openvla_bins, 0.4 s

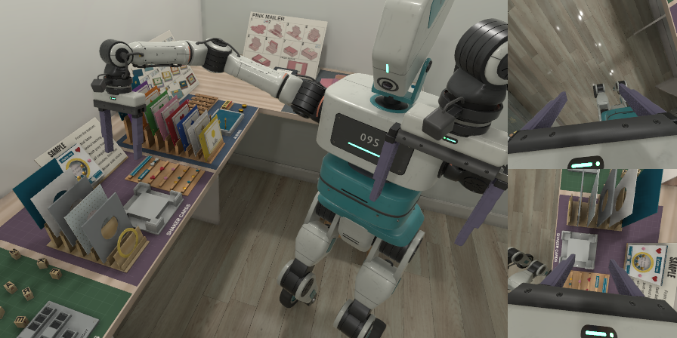R -361 -50 950, -9 91 41, -94 -21 27, 83. L 261 70 550, -4 78 62, -76 -43 49, 128. Base. Camera 1603, 4 -78 -62

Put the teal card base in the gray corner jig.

101 135 121 71 124 138 38 128 128 128 128 128 128 255 128 128 128
